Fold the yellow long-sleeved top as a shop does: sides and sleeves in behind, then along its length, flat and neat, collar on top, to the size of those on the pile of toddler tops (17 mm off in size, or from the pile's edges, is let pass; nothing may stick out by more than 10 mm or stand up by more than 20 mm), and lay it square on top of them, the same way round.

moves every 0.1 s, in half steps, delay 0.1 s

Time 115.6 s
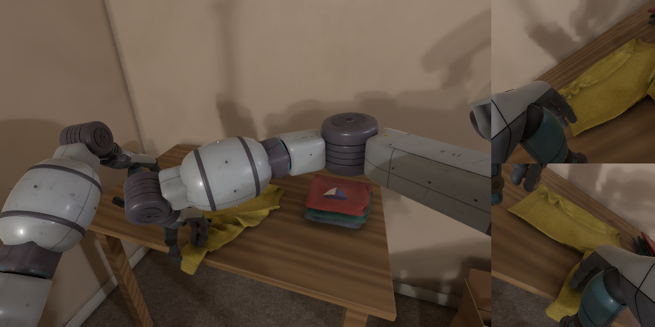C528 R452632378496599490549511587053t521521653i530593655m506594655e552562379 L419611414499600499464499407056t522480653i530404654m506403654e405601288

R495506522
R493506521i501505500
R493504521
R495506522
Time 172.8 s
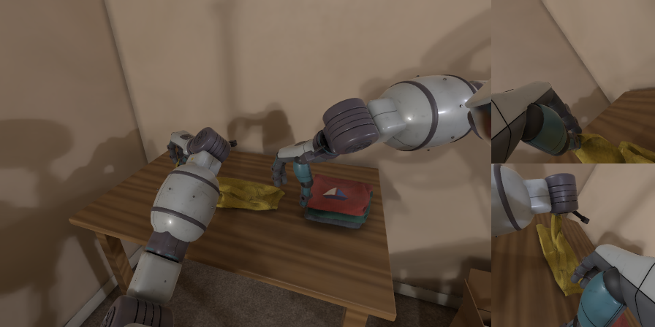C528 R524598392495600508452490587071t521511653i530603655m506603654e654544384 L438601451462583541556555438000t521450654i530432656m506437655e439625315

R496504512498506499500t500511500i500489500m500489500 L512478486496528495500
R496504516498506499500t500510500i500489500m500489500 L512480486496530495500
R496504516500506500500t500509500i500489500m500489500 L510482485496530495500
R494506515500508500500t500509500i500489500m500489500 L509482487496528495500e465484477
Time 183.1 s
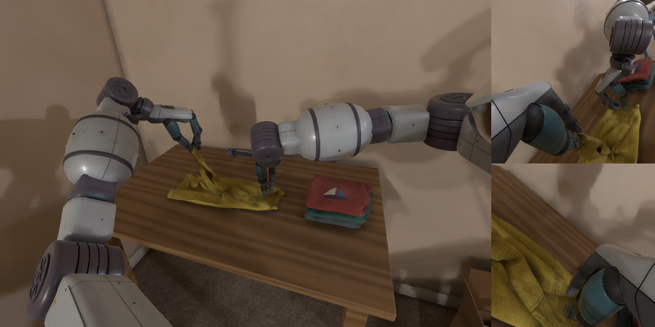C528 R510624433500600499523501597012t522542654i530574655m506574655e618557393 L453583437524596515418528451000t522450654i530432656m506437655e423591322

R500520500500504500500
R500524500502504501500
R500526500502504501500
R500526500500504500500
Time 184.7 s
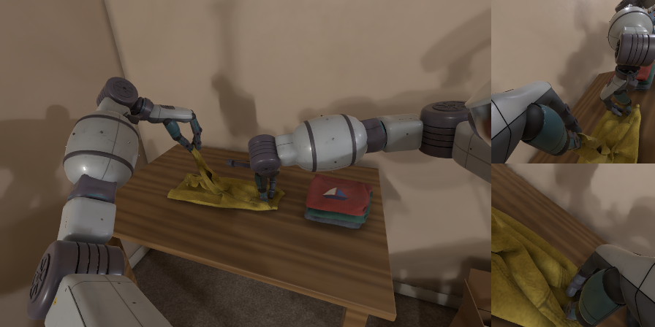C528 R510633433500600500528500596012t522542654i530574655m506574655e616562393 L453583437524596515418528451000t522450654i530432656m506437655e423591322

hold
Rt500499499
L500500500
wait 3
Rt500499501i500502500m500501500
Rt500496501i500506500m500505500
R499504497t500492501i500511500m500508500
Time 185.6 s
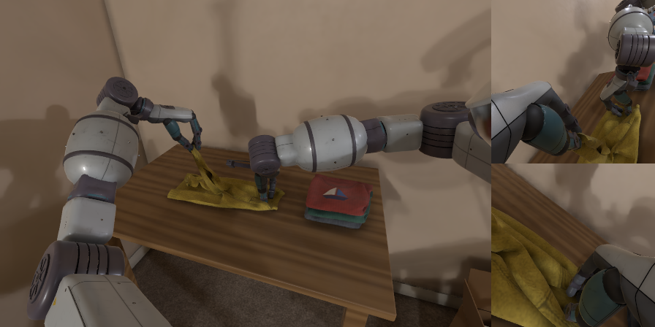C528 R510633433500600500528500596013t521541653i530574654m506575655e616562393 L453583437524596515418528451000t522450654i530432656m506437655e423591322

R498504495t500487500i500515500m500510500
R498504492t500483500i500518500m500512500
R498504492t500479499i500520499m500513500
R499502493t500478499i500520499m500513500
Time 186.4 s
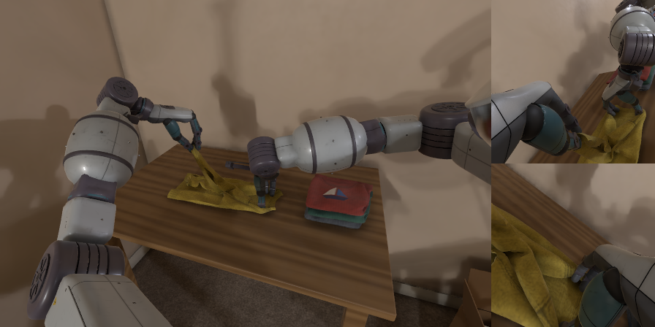C528 R509634431500600500528500596073t522511652i530610653m506599653e616562393 L453583437524596515418528451000t522450654i530432656m506437655e423591322

R498502492t500514501i500487502m500494501
R498504492t501523499i500482500m500490499
Rt501525497i500482499m500491499
R498504495t501516498m500492499
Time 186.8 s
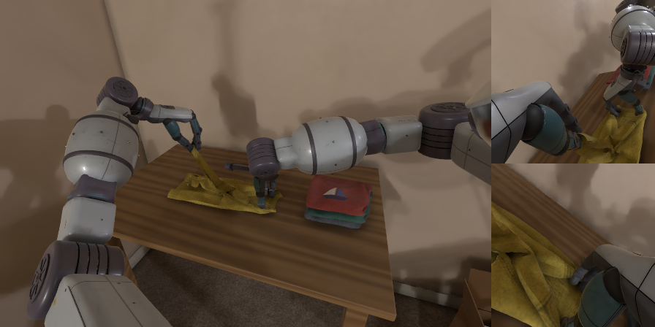C528 R509633429500600500528500596046t522528652i530596654m506593653e615563393 L453583437524596515418528451000t522450654i530432656m506437655e423591322

R498502492t500506499m500494500
R498504492t499498501m500495501
R497504494t499496501m500496501
R497502494t499495502i500499501
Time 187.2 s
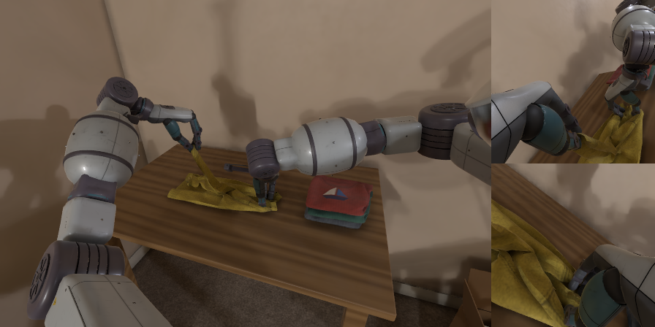C528 R509634428500600500528500596029t522538651i530588654m506586653e615563393 L453583437524596515418528451000t522450654i530432656m506437655e423591322

R498504495
Rt500497501m500499500
R499504497m500498501
hold
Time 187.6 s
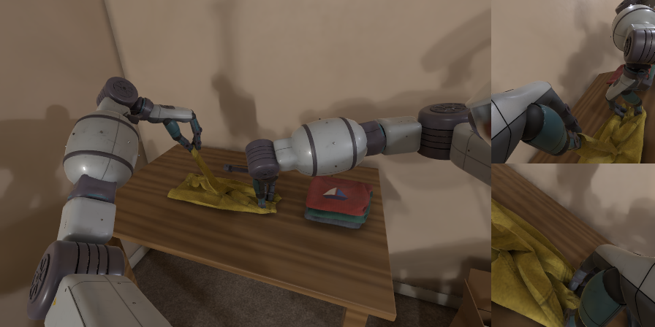C528 R508633428500600500528500596032t522533653i530588655m506583654e615563393 L453583437524596515418528451000t522450654i530432656m506437655e423591322

Rt500498501
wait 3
Rt499496500i500501500m500502500
Rt498489500
hold
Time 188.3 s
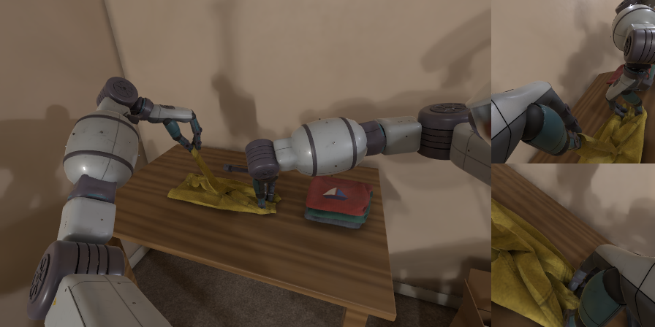C528 R508633427500600500528500596035t521530653i530588655m506582654e615563393 L453583437524596515418528451000t522450654i530432656m506437655e423591322

Rt499492500
hold
hold
hold
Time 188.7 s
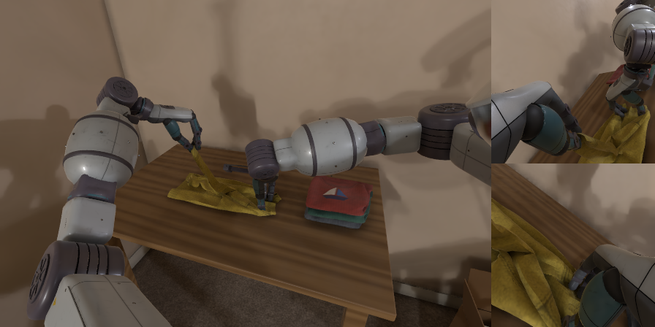C528 R508633427500600500528500596044t520521653i530589654m506582654e615563393 L453583437524596515418528451000t522450654i530432656m506437655e423591322

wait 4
R501504503
R503504506497500501500
R503504511
R504504514496500500500
R505504512496500500500
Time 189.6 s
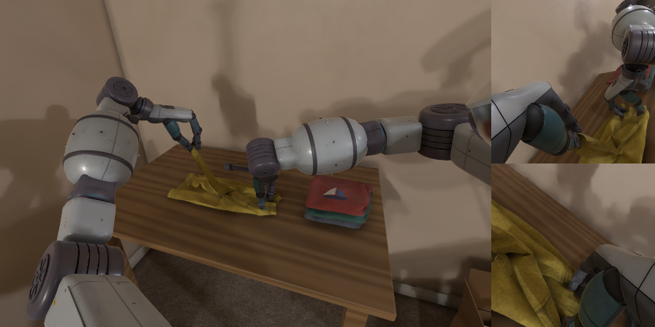C528 R509633429499600498528502596044t520520653i530588654m506582654e616563393 L453583437524596515418528451000t522450654i530432656m506437655e423591322

R505504512495500502500
R504504514
R506506514
R505506512
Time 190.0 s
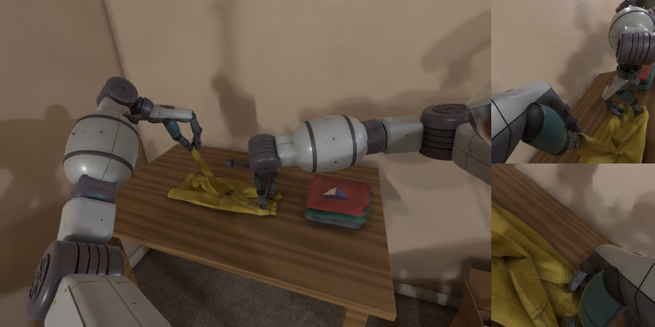C528 R510633431499600496528504596044t520520653i530587654m506582654e617563393 L453583437524596515418528451000t522450654i530432656m506437655e423591322

R505504512
R505504512
R506506514
R504506514
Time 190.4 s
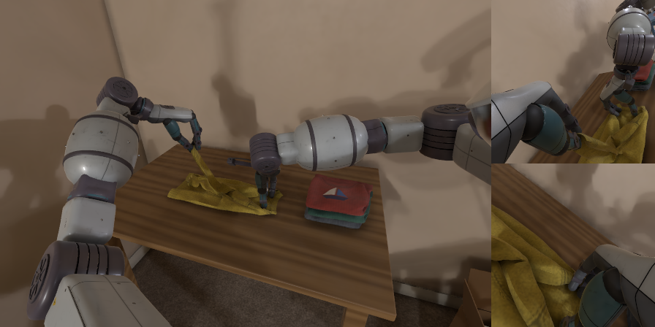C528 R510633434499600496528504596044t520520653i530587654m506582654e617563393 L453583437524596515418528451000t522450654i530432656m506437655e423591322

R505504512
R505504512
R505506512
R504506509
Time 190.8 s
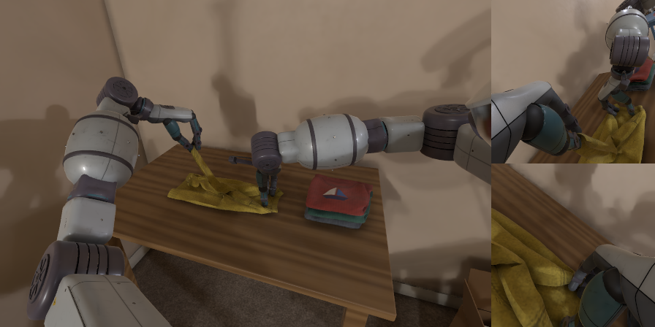C528 R511633436499600496528504596044t520520653i530587654m506582654e618564393 L453583437524596515418528451000t522450654i530432656m506437655e423591322

hold
hold
hold
Rt497485500
Rt497489501
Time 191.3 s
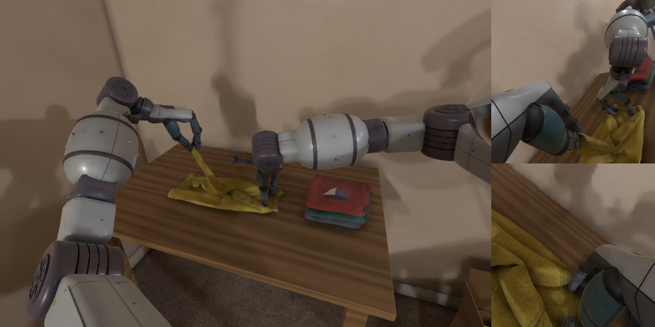C528 R512633436499600496528504596047t519517654i530587654m506582654e618564393 L453583437524596515418528451000t522450654i530432656m506437655e423591322

Rt497488501
Rt498490500
Rt498489499
Rt498488499
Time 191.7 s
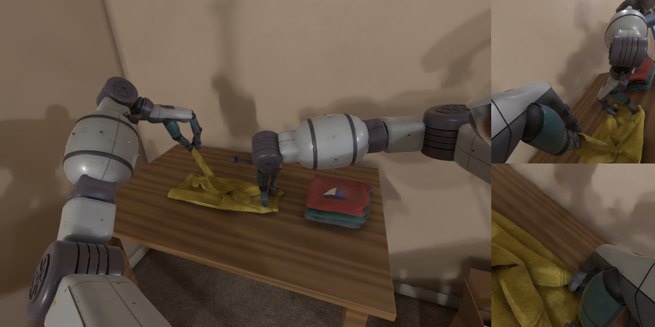C528 R512633436499600497528504596063t516502654i530587654m506582654e618564393 L453583437524596515418528451000t522450654i530432656m506437655e423591322

Rt498489498
Rt498489497
Rt498489496
hold
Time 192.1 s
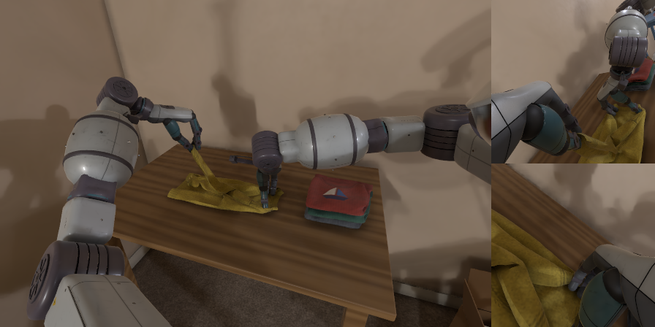C528 R512633436499600497528504596076t514488651i530587654m506582654e618564393 L453583437524596515418528451000t522450654i530432656m506437655e423591322

hold
Rt500499500
hold
hold
Rt500499500
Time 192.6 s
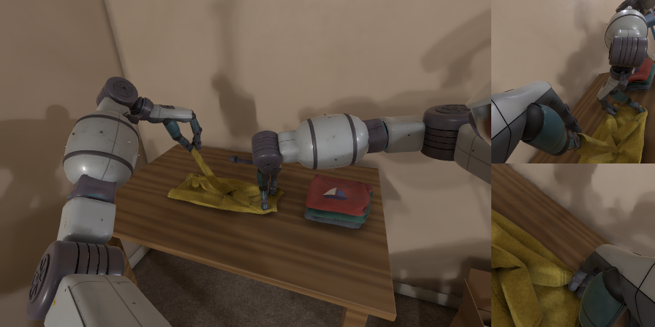C528 R512633436499600497528504596080t513484650i530587654m506582654e618564393 L453583437524596515418528451000t522450654i530432656m506437655e423591322

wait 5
R501506503500500500500
R501506503503500499500
R500506500505500498500
R499506497505500498500
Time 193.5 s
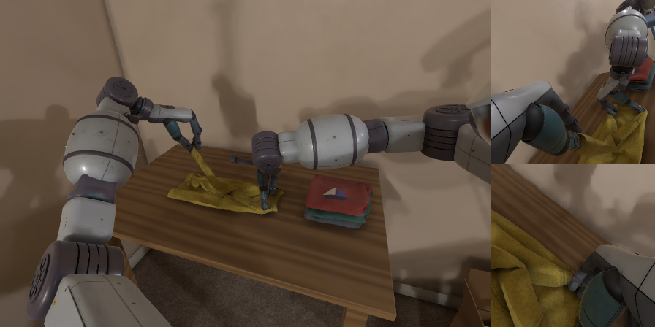C528 R512633437499600498528502596081t513483650i530587654m506582654e618564393 L453583437524596515418528451000t522450654i530432656m506437655e423591322

R501506498505500498500
R500506500506500497500
R500506500
R500506500503500499500
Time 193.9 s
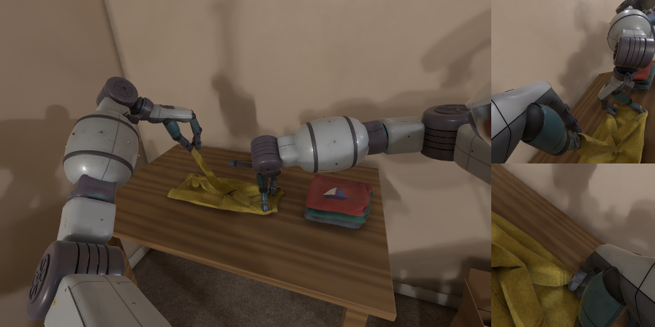C528 R512634436501600503527497596082t513483650i530587654m506582654e617564393 L453583437524596515418528451000t522450654i530432656m506437655e423591322

hold
Ri500501500
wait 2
L496502500
L487502500
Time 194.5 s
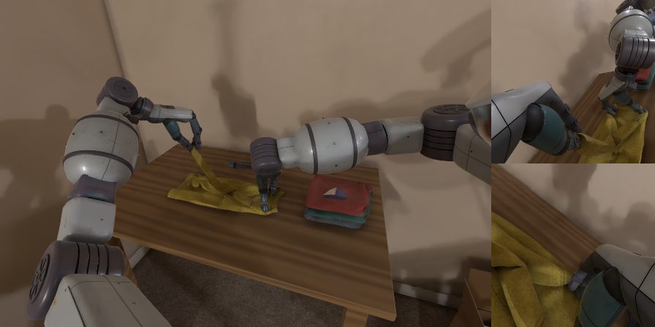C528 R512634436501600504527496596082t513483650i530588654m506582654e617564393 L453583437524596515418528451000t522450654i530432656m506437655e423591322

L476506498497500501500
L467508498
L464510499
L462512500
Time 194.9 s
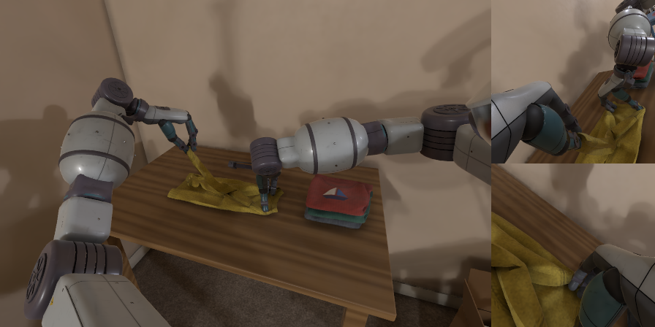C528 R512634436501600504527496596082t513483650i530588654m506582654e617564393 L448584437524596514418528450000t522450654i530432656m506437655e422590322

Rm500502501 L461514504
L464516508499500502500
L466518509e496486503
L467520512e497486501
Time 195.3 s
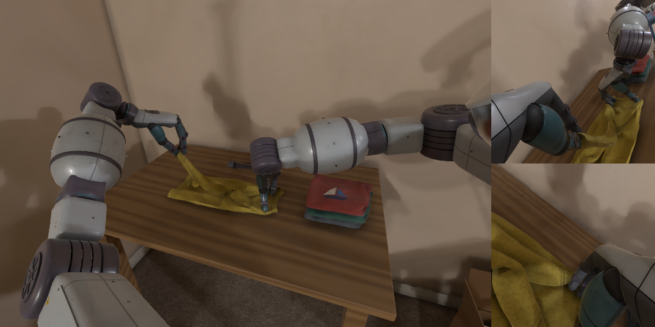C528 R512634436501600504528496596082t513483650i530588654m506582654e617564393 L440587438524596514418527450000t522450654i530432656m506437655e422588322

L467520512
L474520511
L480516508
L488510505
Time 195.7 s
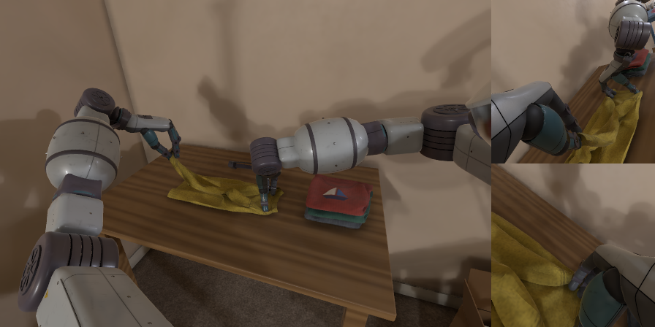C528 R512634436501600504528496596082t513483650i530588654m506582654e617564393 L433591440524596513418527450000t522450654i530432656m506437655e422586323

R500506500 L494506503
hold
hold
hold
hold
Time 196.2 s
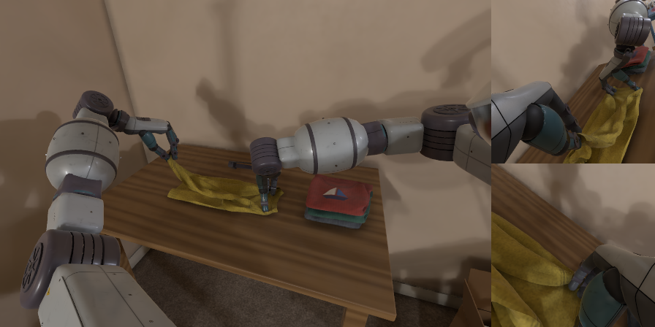C528 R512634436501600504528496596082t513483650i530588654m506582654e617564393 L432592440523596514417527450000t522450654i530432656m506437655e422586323

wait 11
L499504502
L497506505
L497512510
L495516513
L495522518
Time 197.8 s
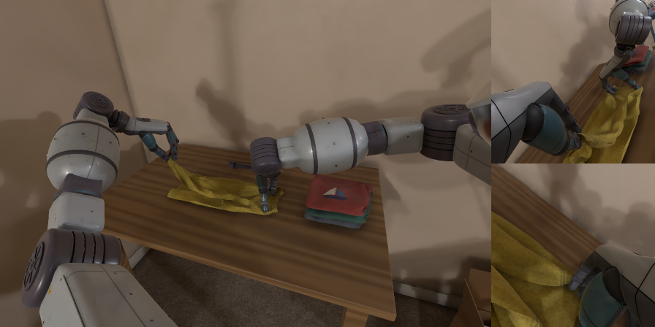C528 R512634436501600504528496596082t513483650i530588654m506582654e617564393 L431594441523596514417527450000t522450654i530432656m506437655e423586325

L494526520
L496532520
L496536520499500502500
L496536520
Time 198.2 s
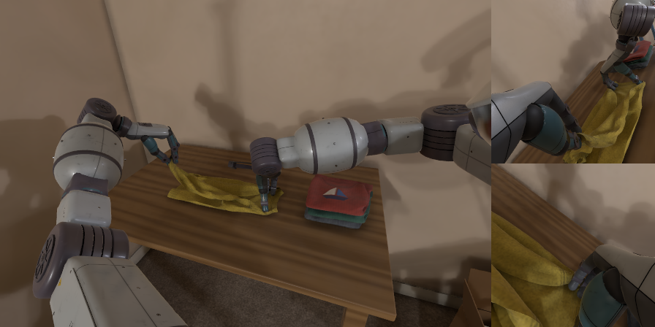C528 R512634436501600504528496596082t513483650i530588654m506582654e617564393 L430600445523596513418527450000t522450654i530432656m506437655e426585328

L499536520501500503500
L499538520500500504500
L498540517
L500540516498502504500
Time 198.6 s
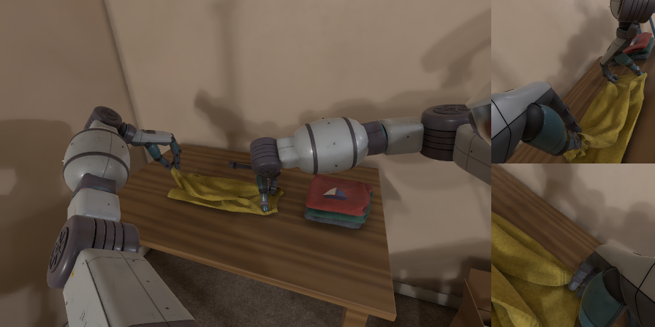C528 R512634436501600504528496596082t513483650i530588654m506582654e617564393 L430608449522597513417525450000t522450654i530432656m506437655e430584331

L501542514498502504500
L504540514498502504500
L508540511497504505500
L517538507495506509500
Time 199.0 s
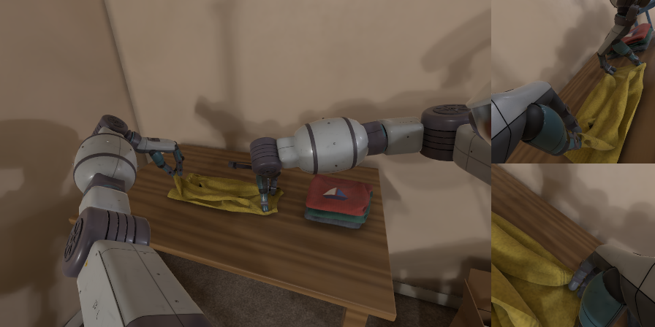C528 R512634436501600504528496596082t513483650i530588654m506582654e617564393 L430617452520597511416523451000t522450654i530432656m506437655e434583335

L523536503494506511500
L525530500494508511500
L526520498495510509500
L528512494497510510500
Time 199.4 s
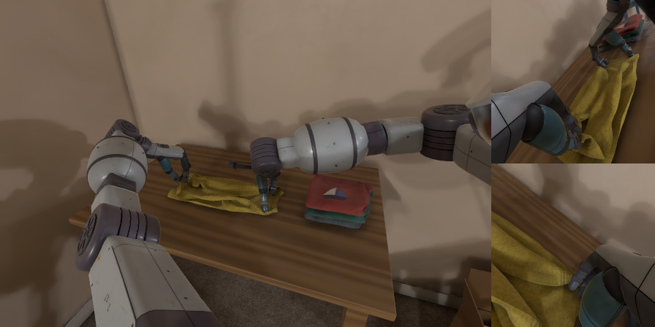C528 R512634436501600504528496596082t513483650i530588654m506582654e617564393 L435624452513599506412515456000t522450654i530432656m506437655e437585337

L529508493498510508500
L524506493497510505500
L519504494495508504500
L515502497498506504500
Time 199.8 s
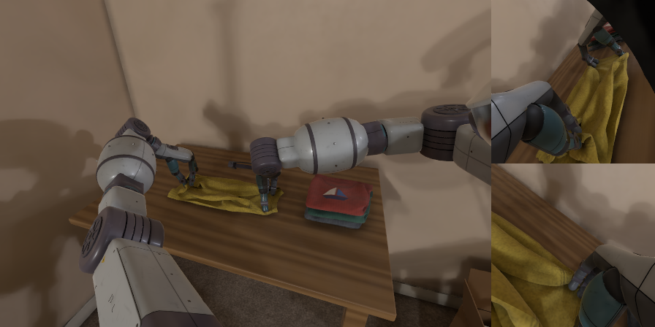C528 R512634436501600504528496596082t513483650i530588654m506582654e617564393 L440625451508600504408509462000t522450654i530432656m506437655e438587337

L511500497499504502500
L505502498
hold
hold
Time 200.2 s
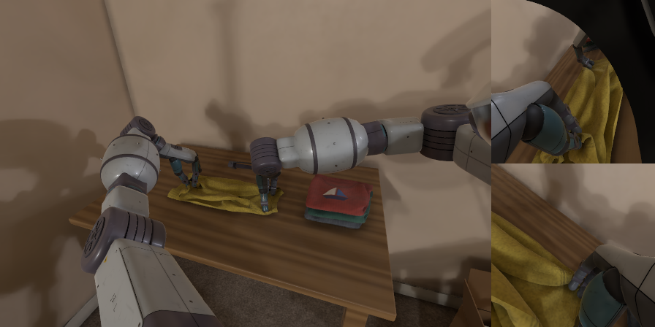C528 R512634436501600504528496596082t513483650i530588654m506582654e617564393 L442625450507600503407507464000t522450654i530432656m506437655e438587337

hold
L500502500499500502500t501485495i499510496m500504498e496494498
L502504501t500498497i499499498m500493499e495496497
L503504499499500502500t500514499i499484500m500480501
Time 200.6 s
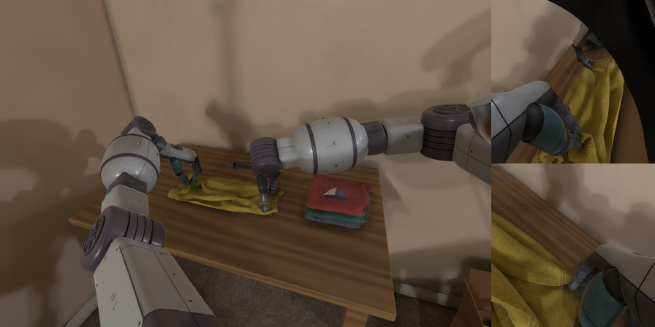C528 R512634436501600504528496596082t513483650i530588654m506582654e617564393 L442625450506600502407506464000t521450654i530431656m506436655e438587337

L504506497t500517499i500483500m500484500
L505502498499500502500t500519500i500485499m500486499
L507502499t500510500i500495499m500493499
L507502499499500502500t500504500
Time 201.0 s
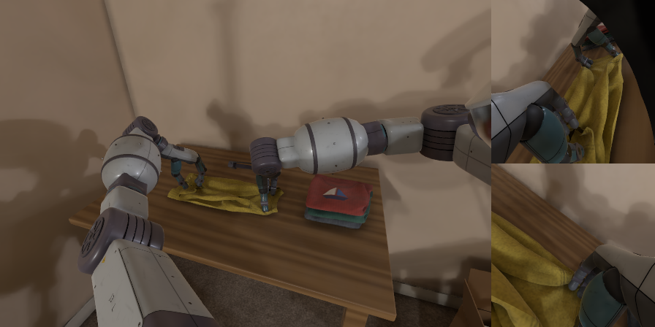C528 R512634436501600504528496596082t513483650i530588654m506582654e617564393 L444626449505600502407505464033t521469653i530414654m506417654e437588336

L510502498
L513502498499500502500
L514502496
L515502497
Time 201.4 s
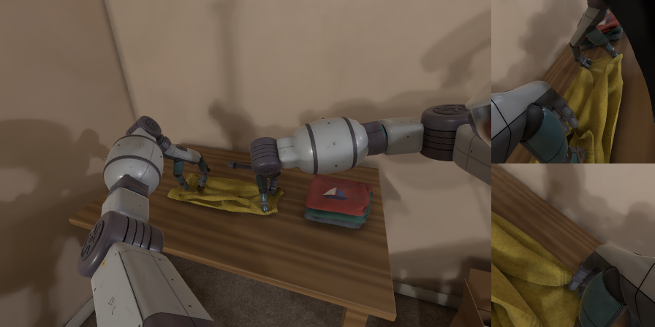C528 R512634436501600504528496596082t513483650i530588654m506582654e617564393 L446626449503600501407504464035t521470653i530415654m506415654e437590335

L515502497500500500500
L515502497
L515500497
L515498497
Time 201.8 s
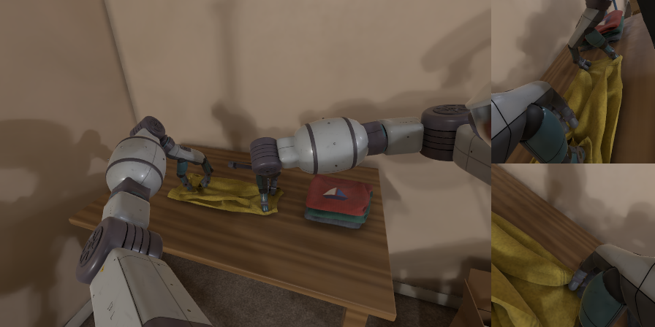C528 R512634436501600504528496596082t513483650i530588654m506582654e617564393 L449626448503600501407503464035t521470653i530415654m506415654e436591334

L516498495500498500500
L516498495
L514498494500498500500
L508500498
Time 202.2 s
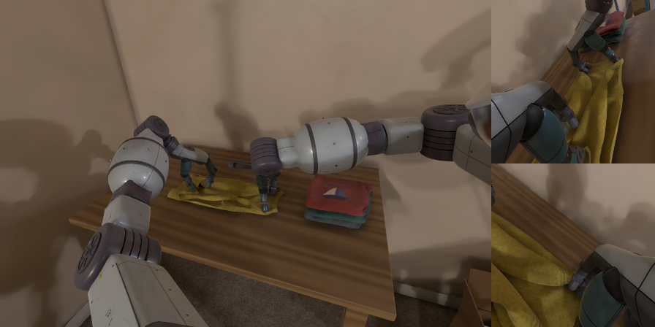C528 R512634436501600504528496596082t513483650i530588654m506582654e617564393 L453625447503600501407503463035t521470653i530415654m506415654e435594332

L503502499
hold
hold
L497490501501496498500t500502500i500498500m500498500
L496476498501490498500t500505500i500495500m500494500
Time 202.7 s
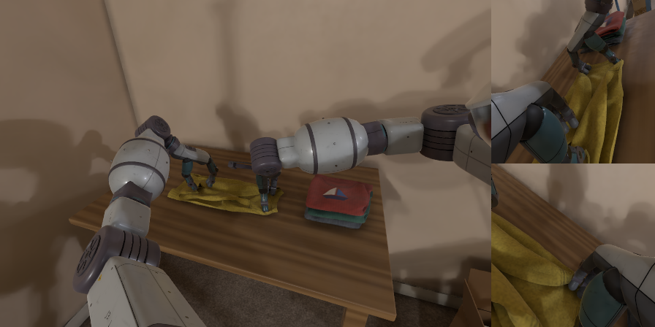C528 R512634436501600504528496596082t513483650i530588654m506582654e617564393 L453625447503600502408504462035t521470653i530414654m506414654e435595332

L491462495500480496500t500509500i500491500m500491500
L489452494501474494500t500509500i500492500m500492500
L485450494503470495500
L483454493505468496500
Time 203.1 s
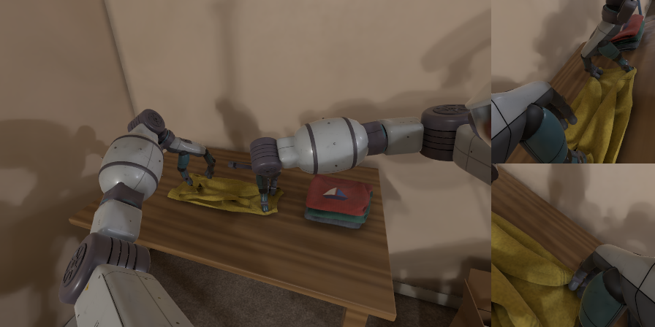C528 R512634436501600504528496596082t513483650i530588654m506582654e617564393 L452616446506600503415506448052t521478653i530406654m506406654e431595329

L481458492503468495500i500499500
L477462492502468496500e468498467
L474468493501468498500
L473474495503470499500
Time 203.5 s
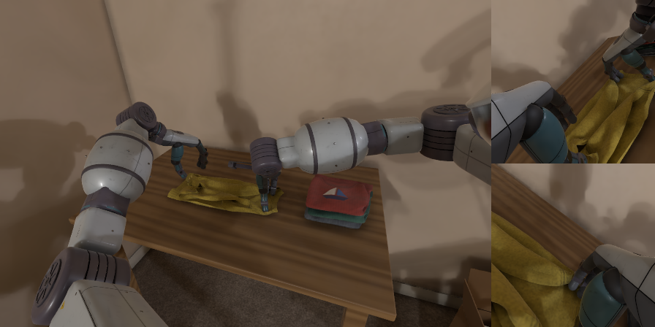C528 R512634436501600504527496596082t513483650i530588654m506582654e617564393 L446606444507600507432510427055t521480653i530405654m506405654e423596320

L480486496501478498500
L488494498500486500500
L493498501
L497498501500498500500
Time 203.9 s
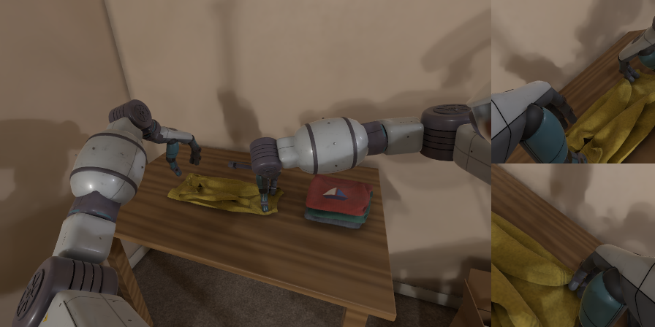C528 R512634436501600504528496596082t513483650i530588654m506582654e617564393 L443604443506599508441510420055t521480653i530405654m506405654e420596317

hold
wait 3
L501502503
hold
L499502502
